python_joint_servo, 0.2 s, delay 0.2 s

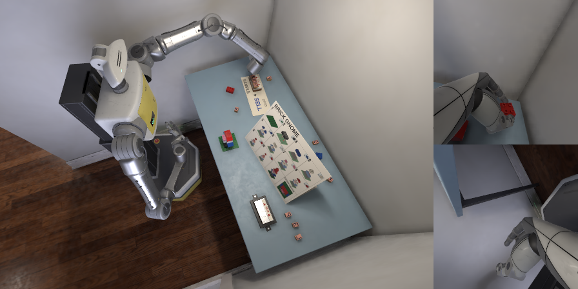R joints 6 36 -74 108 -76 33 -125, 141 91 718, -55 76 34, 21 52 -83, 26, tips 14 21 134, 16 81 135, 7 47 80, -11 44 71. L joints 89 45 -121 60 -119 78 9, 767 491 821, 67 43 -60, 54 -84 1, 14, tips 15 -29 133, 17 -71 135, 7 -48 68, -11 -46 60. Torso joints 621. Base. Camera 472 -629 1959, -3 41 -91, 100 -4 -5
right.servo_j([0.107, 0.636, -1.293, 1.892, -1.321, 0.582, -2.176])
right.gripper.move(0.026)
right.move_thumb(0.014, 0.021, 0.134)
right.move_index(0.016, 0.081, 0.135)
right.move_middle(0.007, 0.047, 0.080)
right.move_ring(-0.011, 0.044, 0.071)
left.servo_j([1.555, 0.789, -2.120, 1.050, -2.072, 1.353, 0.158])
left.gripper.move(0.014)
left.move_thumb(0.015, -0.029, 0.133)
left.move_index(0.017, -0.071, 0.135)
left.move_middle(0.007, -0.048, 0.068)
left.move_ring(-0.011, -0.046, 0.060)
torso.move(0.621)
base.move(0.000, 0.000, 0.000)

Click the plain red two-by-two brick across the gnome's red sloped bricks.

right.servo_j([0.108, 0.636, -1.293, 1.891, -1.321, 0.582, -2.175])
right.move_middle(0.006, 0.047, 0.080)
left.servo_j([1.697, 0.822, -2.117, 1.320, -2.052, 1.495, 0.252])
left.gripper.move(0.001)
left.move_thumb(0.016, -0.043, 0.130)
left.move_index(0.019, -0.057, 0.131)
